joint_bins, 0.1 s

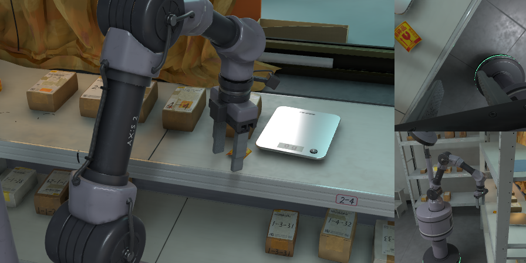R joints 17 19 104 -14 69 5, 441 -106 81, 0 9 -100, -70 -71 -6, 62. Torso joints 28. Camera -587 -349 765, 83 25 -51, 28 -96 -2

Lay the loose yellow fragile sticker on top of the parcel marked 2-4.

120 128 129 124 108 130 144 128
